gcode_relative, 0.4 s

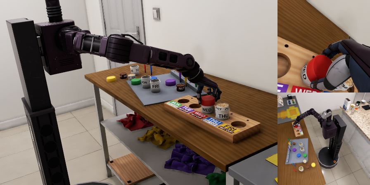R 488 -506 82, 2 0 -100, 96 -27 2, 51, tips 11 5 104, 21 67 105, 5 69 104, -9 36 47, -18 35 43. Base. Camera -260 -1392 549, 42 84 -34, 88 -47 -9

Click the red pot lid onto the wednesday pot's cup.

G91 G1 X1.6 Y-1.4 Z11.4 A0.0 B0.0 C0.0 S58.1
M100 (thumb) -3.8 -42.2 8.0
M100 (index) 3.0 22.2 3.2
M100 (middle) -0.2 22.2 4.5
